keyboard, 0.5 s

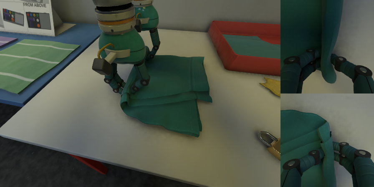R -29 215 210, 6 100 -1, -97 6 25, 4, tips 0 -10 142, 12 11 144, -12 11 145. L 18 215 381, 8 100 -3, -96 9 27, 4, tips 0 11 143, 12 -10 144, -12 -10 144. Base. Head 22 48. Camera 1042, 0 74 67, 100 0 0

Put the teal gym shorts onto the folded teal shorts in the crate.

R> d10 r40 s2 j1 x4 thumb 0 1 -1 middle 0 -1 -1 L> d9 r40 s2 j2 x4 middle 0 1 -1
